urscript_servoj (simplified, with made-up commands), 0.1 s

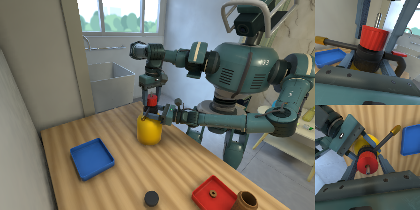R joints 63 91 -49 132 -81 99 -19, 300 -357 220, 1 0 -100, 87 -49 1, 62. L joints 71 -18 -112 78 -62 -25 -41, 300 -370 166, 9 -100 0, -100 -9 0, 67. Torso joints 433. Base. Camera 851 -161 534, -83 -25 -50, -33 94 7
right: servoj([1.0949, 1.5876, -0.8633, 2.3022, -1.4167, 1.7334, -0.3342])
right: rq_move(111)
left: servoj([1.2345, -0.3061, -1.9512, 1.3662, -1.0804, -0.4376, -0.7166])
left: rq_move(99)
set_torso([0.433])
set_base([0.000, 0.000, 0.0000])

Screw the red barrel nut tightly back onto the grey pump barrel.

right: servoj([1.0818, 1.5823, -0.8494, 2.3011, -1.4184, 1.7406, -0.8280])
left: rq_move(121)
